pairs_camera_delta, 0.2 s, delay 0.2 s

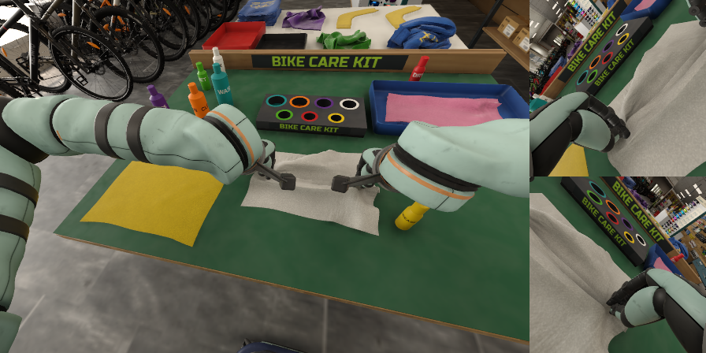R 188 17 394, 9 61 79, 23 -78 58, 0, tips 11 42 101, 18 47 105, 4 51 103. L 4 -3 430, 9 61 79, -26 78 -57, 0, tips 11 -45 98, 17 -35 100, 3 -52 104. Base. Camera 358, -9 -61 -79

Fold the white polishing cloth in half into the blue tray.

R: position x=-1 y=-10 z=-14 rotation rx=+0.0 ry=+0.0 rz=+0.0 thumb thumb_x=+6 thumb_y=+25 thumb_z=-17 index index_x=-3 index_y=-25 index_z=-13 middle middle_x=+0 middle_y=-6 middle_z=-3 | L: position x=-1 y=-10 z=-13 rotation rx=-0.1 ry=-0.3 rz=-0.4 thumb thumb_x=+6 thumb_y=-19 thumb_z=-13 index index_x=-1 index_y=+12 index_z=-6 middle middle_x=+1 middle_y=+11 middle_z=-5 | base forward=+0 left=+0 turn_left=+0.0
